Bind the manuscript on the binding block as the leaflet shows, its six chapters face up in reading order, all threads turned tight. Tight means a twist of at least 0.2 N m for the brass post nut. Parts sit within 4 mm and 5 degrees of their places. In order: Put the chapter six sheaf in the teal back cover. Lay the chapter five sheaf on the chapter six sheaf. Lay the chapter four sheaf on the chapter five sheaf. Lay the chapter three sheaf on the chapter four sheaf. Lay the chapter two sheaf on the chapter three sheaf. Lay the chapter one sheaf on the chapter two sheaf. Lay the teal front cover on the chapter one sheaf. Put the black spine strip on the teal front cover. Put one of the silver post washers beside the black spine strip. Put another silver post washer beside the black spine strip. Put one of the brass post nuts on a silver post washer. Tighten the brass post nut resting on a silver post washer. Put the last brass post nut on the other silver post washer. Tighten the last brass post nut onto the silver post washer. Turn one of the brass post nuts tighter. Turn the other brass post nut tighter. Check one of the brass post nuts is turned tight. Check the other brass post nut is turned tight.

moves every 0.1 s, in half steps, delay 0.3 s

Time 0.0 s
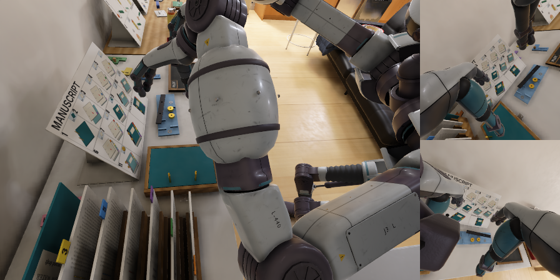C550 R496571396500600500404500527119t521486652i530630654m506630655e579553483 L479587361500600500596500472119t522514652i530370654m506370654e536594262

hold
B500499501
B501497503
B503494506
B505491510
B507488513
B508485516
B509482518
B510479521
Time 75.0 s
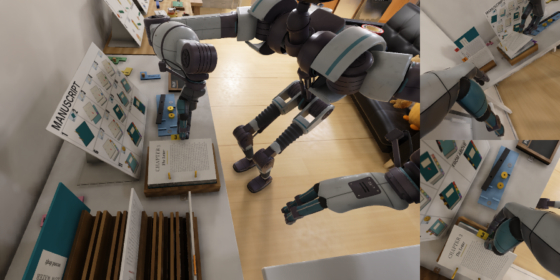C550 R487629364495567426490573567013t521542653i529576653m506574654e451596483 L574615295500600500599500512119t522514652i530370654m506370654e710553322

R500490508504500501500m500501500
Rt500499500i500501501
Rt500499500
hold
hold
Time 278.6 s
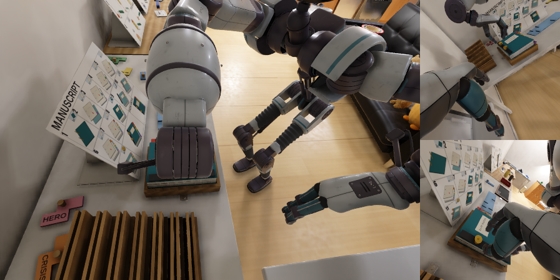C550 R485619325500600501479499598035t521530653i533585654m509585654e492546407 L574615295500600500599500512119t522514652i530370654m506370654e710555322

R492500500500462500500e474516518
R491500498500462500500e478510517
R491500498500462500500e475512522
R494500500498462501500e475508522
R492502500498464501500
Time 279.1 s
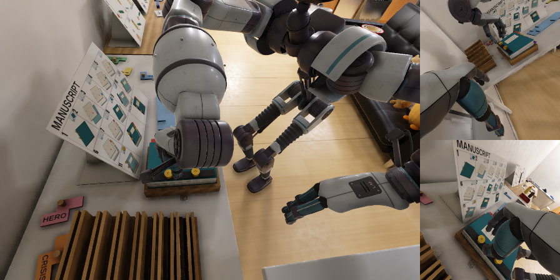C550 R483619325500600500449500586035t521530653i533585654m509585654e487548411 L574615295500600500599500512119t522514652i530370654m506370654e710554322

R494500500498466501500
R494500500500470500500e480506523
R496502499500476500500e478524517
R496516499500484500500
R496526499500492500500
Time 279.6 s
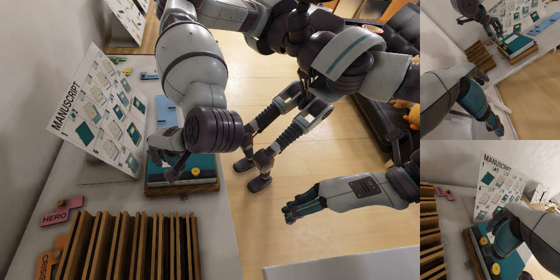C550 R481619324500600500423500564035t521530653i533585654m509585654e481549417 L574615295500600500599500512119t522514652i530370654m506370654e710555322

R500518500498496501500
hold
hold
R500500500
R500502500
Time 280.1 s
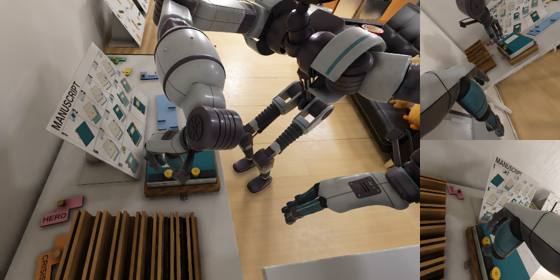C550 R480623324500600500415500552035t521530653i533585654m509585654e478553419 L574615295500600500599500512119t522514652i530370654m506370654e710555322

R501508498502500499500
R501514498
R502518499
R502518499
R500516500
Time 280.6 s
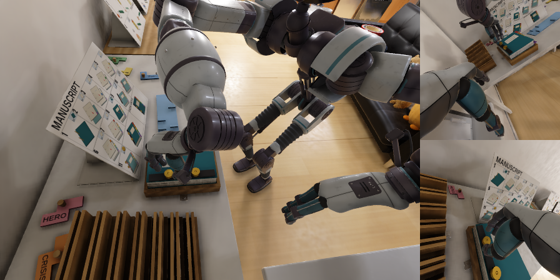C550 R481624324500600500415500552035t521530653i533585654m509585654e478553419 L574615295500600500599500512119t522514652i530370654m506370654e710555322

R500514500
hold
hold
R500500500
hold
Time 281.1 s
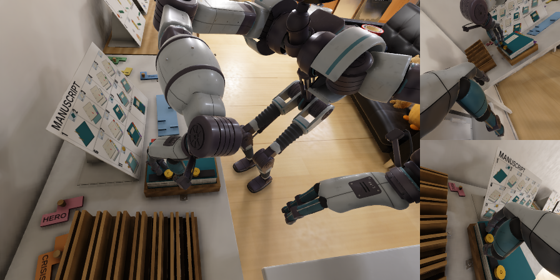C550 R481628324500600500415500552035t521530653i533585654m509585654e478556418 L574615295500600500599500512119t522514652i530370654m506370654e710555322

Rt500501500i500499500m500499500
Rt500504500i500496500m500496500
hold
Ri500496500m500496500
Rt500503500i500496500m500496500
Ri500496500m500496500
Rt500503500i500496500m500496500
Rt500503500i500496500m500501500
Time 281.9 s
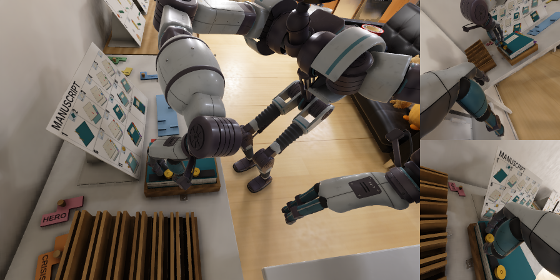C550 R481628324500600500415500552027t522534653i533581654m509581654e478556418 L574615295500600500599500512119t522514652i530370654m506370654e710555322

Rt500503500i500496500m500501500
Rt500503500i500495500
Rt499499500i500499500
Rt500508498i499496498m500496499
Rt501516495i498492497m500492497
Rt502523493i498488496m499489496
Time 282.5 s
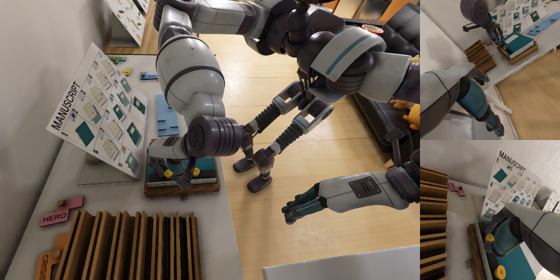C550 R481628324500600500415500552019t522538653i534575655m509579654e477556419 L574615295500600500599500512119t522514652i530370654m506370654e710555322

Rt502520493i498489496m499491496
Ri498488496m499490496
hold
Rt502519494
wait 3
R501500502500504500500
R501500502500510500500
R502500499500518500500t502521493
R500500500500528500500t502525492i498487496m500489496
R501500502500536500500t503527490i498485495m500488495
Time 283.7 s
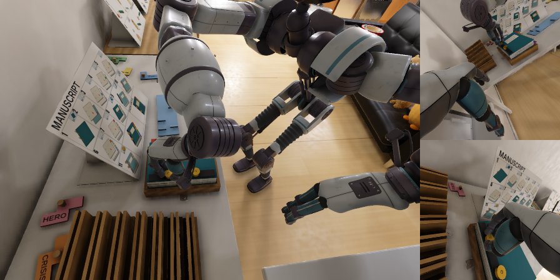C550 R481629324500600500415500553015t522540652i533574654m508577654e478556418 L574615295500600500599500512119t522514652i530370654m506370654e710555322

R501500502500538500500t504526490
R501500502500538500500t505527490e518500478
R501500502500538500500t506528489i496485494m499487494e522486477
R501498502500538500500t507528489e526482476
R501498502500538500500t508528489e523484481
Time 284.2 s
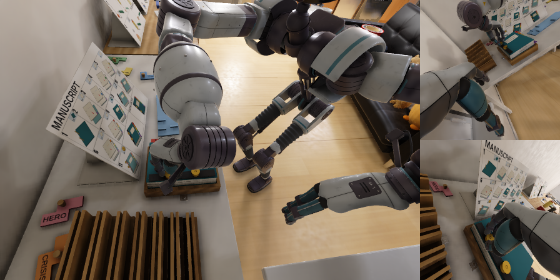C550 R481629324500600500432500573013t519542652i535573654m509576654e480560414 L574615295500600500599500512119t522514652i530370654m506370654e710555322

R501500502500538500500e523488479
R501498504500538500500e519494480
R501498504500538500500e518490484
R503500503499538498500e515494487
R503498503499536498500e513496488
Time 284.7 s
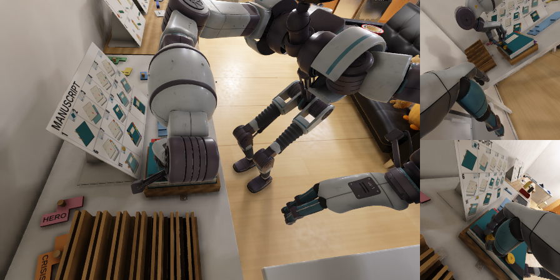C550 R480629324500600500462500592012t519542652i534573654m508576653e487556408 L574615295500600500599500512119t522514652i530370654m506370654e710555322

R501498502502538499500e514504490
R500500500500492500500t509529489e499498502
Re492496509
R501500502 L501500502
hold
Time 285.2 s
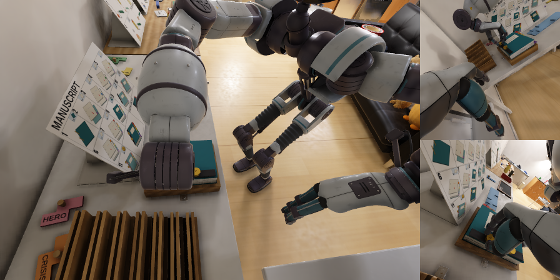C550 R480629324500600500495500600012t518541652i534572654m508576653e491555404 L574615295500600500599500512119t522514652i530370654m506370654e710555322

Rt508529489m500489496
hold
R498500501500502500500t508524491i497487495m500491496
R498500501500508500500t507522493i497488496m500492497
R500500500500516500500t507525491i497486495m500490496
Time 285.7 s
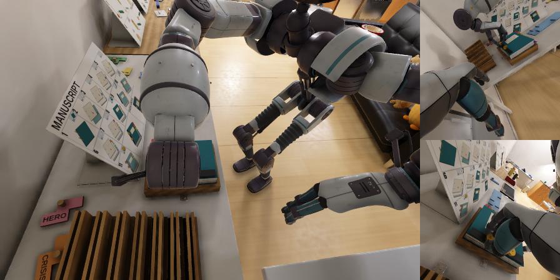C550 R481629324500600499485501599013t521541652i534573654m508576653e490554406 L574615295500600500599500512119t522514652i530370654m506370654e710555322

R500500500500526500500t507529489i497485494m500489495e507504494
R501500502500534500500i497484494m500488495
R501500502500538500500t508529489e505506494
R499500502500538500500
R501500502500538500500
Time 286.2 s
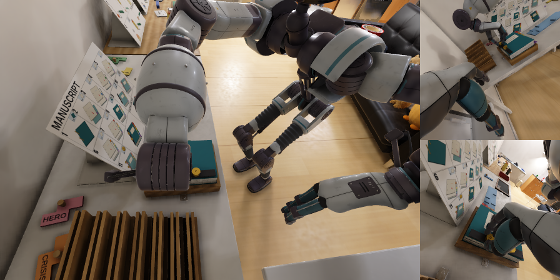C550 R480629324499600500503500600013t521541652i534573654m509576653e491556404 L574615295500600500599500512119t522514652i530370654m506370654e710555322

R501500502499538498500
R500500500498538499500
R501500502498536501500
R501500502500532500500e488516508
R501502502499526498500e483524507
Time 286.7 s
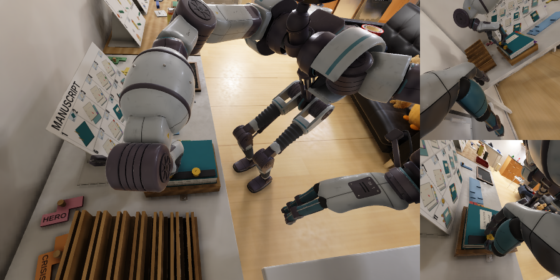C550 R480628324499600500533500594013t521541652i534572654m509576654e491559404 L574615295500600500599500512119t522514652i530370654m506370654e710555322

R500502500499524498500
R501502502500524500500e483526511 L500500500
R502502501500524500500t510529489
R502502499500522500500e483526513
R500500500500494500500e503498497 L500500500
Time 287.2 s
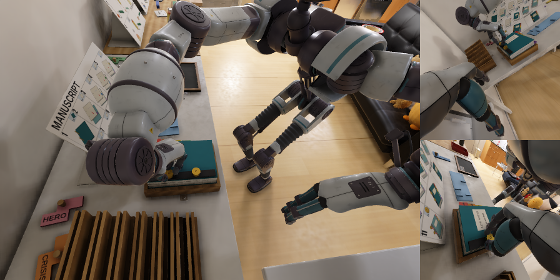C550 R480628324499600500557501582013t520541652i534572654m509576654e488563406 L574615295500600500599500512119t522514652i530370654m506370654e710554322

hold
hold
hold
hold
hold
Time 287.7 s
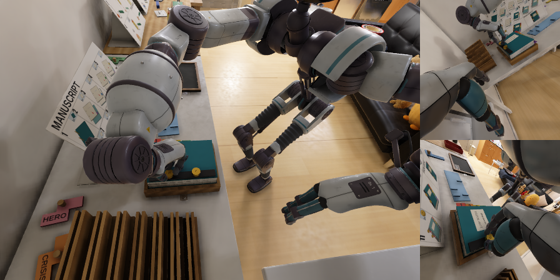C550 R480628324499600500560500580013t521541653i534572654m509576654e486565406 L574616295500600500599500512119t522514652i530370654m506370654e710555322

R500502500500502500500
R500502500500508500500
R500502500500516500500e489516512
R500502500500528500500
R500502500500534500500
R500502500498530501500
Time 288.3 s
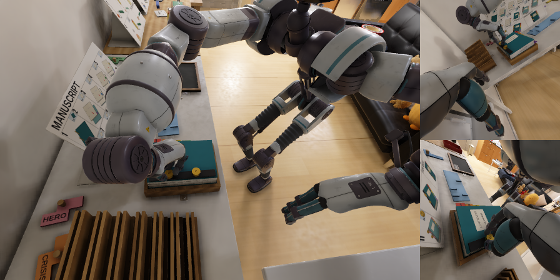C550 R480628324499600500562500579013t522541653i534572654m509576654e486565406 L574615295500600500599500512119t522514652i530370654m506370654e710555322

R500502500498524499500t510530488
R500502500499518498500
R500502500500512500500
R500502500500508500500
R500502500500508500500
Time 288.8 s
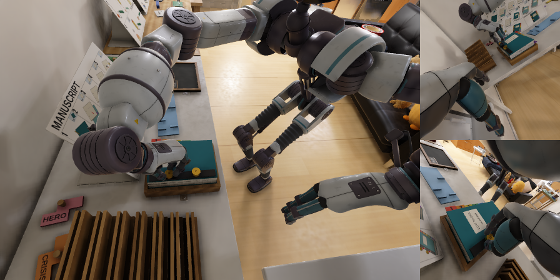C550 R480628324499600500580500560013t521541652i534572654m509576654e481568411 L574615295500600500599500512119t522514652i530370654m506370654e710555322

R500502500500510500500
R500502500498510501500
R500502500498508501500
R500502500500508500500
R500502500500508500500
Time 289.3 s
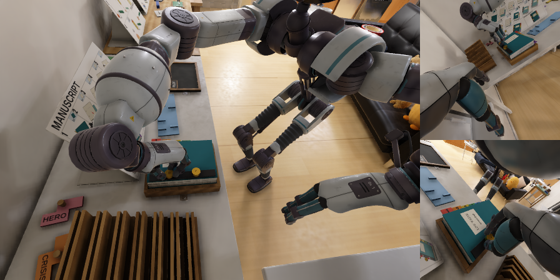C550 R480628324499600501584500555013t521541652i534572654m509576654e480568412 L574615295500600500599500512119t522514652i530370654m506370654e710555322

R500502500500510500500
R500500500500500500500
hold
hold
hold
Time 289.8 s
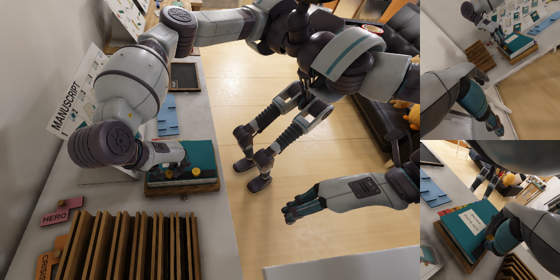C550 R480628324499600501587500549013t521541652i534572654m509577654e479568413 L574615295500600500599500512119t522514652i530370654m506370654e710555322

hold
R500500500500504500500
R502500499500514500500t511530488
R502500499498522499500
R502500499498518499500
R504500499
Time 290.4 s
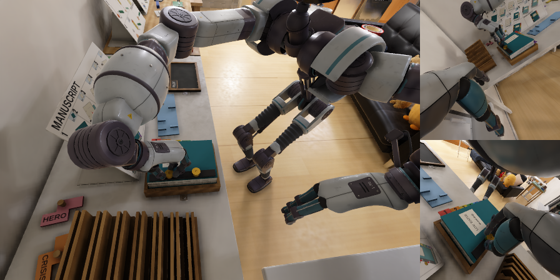C550 R480628324499600501586500550013t521541652i534572654m509577654e479568413 L574615295500600500599500512119t522514652i530370654m506370654e710555322

hold
hold
R503500497500510500500t507530488i496484494m499483494
R501500498500516500500t499526489m499483493e489510512
hold
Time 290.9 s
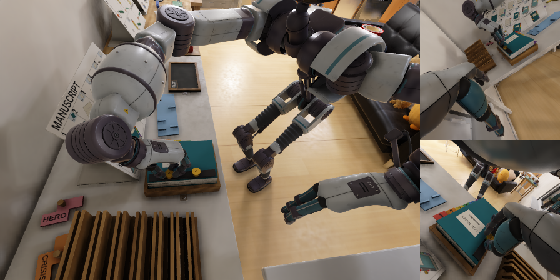C550 R480628325500600500591500541008t530545652i534569653m509577654e477568416 L574615295500600500599500512119t522514652i530370654m506370654e710555322

Rt492523490i498488495m499484493
Rt490511496
Ri499487495
R499502498500500500500t489511496
Ri498484494m499487494
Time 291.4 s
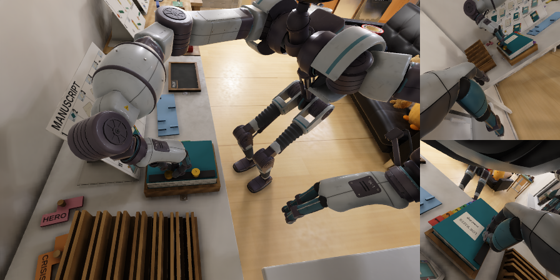C550 R481628325500600501594500535000t536560646i532568654m509572653e475570418 L574615295500600500599500512119t522514652i530370654m506370654e710555322

R497502497t489512495
Ri497482493m499488495
Rt493512495
Rt492505498i498487495m500492496
Rt491487504i499502499m500504500
Rt489471506i500512501m500514501
Rt488468507i500513501m500515502
Rt486464507i500512501m500512502
